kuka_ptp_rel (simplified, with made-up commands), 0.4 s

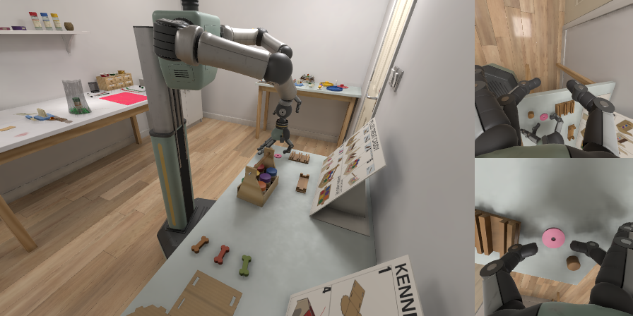R joints 80 0 -116 80 -63 -6 -18, 465 36 19, 0 -1 -100, -99 -16 0, 48, tips 0 -34 129, 23 100 131, 0 32 130, -23 101 131. L joints 94 57 -108 119 -68 -23 -49, 521 283 172, 34 4 -94, 90 -31 31, 42, tips 0 30 145, 23 -102 129, 0 -29 146, -23 -101 131. Torso joints 820. Base. Camera 421 -958 566, -15 85 -51, 98 18 2

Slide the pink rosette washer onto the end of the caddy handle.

R: PTP_REL {A1 -1.61, A2 -0.81, A3 -0.96, A4 -2.35, A5 1.28, A6 -0.36, A7 -1.22}
R: GRIP(48.3)
L: GRIP(42.2)
